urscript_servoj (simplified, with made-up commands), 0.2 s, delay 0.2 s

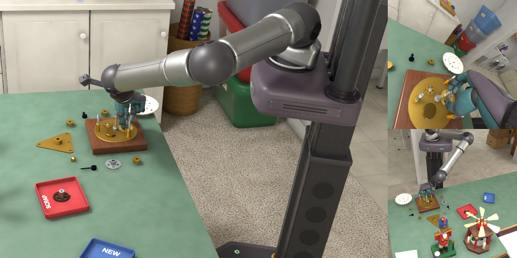R joints -54 91 -61 90 45 52 88, 499 -19 58, -4 -3 -100, -16 -99 4, 24, tips 14 27 124, 23 66 125, 6 66 125, -10 41 63, -22 40 56. Torso joints 844. Base. Camera 260 1416 977, 2 -84 -54, -99 -9 11
servoj([-0.9445, 1.5903, -1.0618, 1.5780, 0.7912, 0.9115, 1.5436])
rq_move(192)
set_thumb([0.014, 0.027, 0.124])
set_index([0.023, 0.066, 0.125])
set_middle([0.006, 0.066, 0.125])
set_ring([-0.010, 0.041, 0.063])
set_little([-0.022, 0.040, 0.056])
set_torso([0.844])
set_base([0.000, 0.000, 0.0000])

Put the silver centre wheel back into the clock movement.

servoj([-1.0733, 1.4656, -1.1093, 1.6806, 0.7474, 0.8785, 1.4325])
rq_move(193)
set_index([0.023, 0.067, 0.125])
set_ring([-0.010, 0.041, 0.065])
set_little([-0.022, 0.040, 0.058])
set_torso([0.848])
set_base([0.000, 0.000, -0.0001])
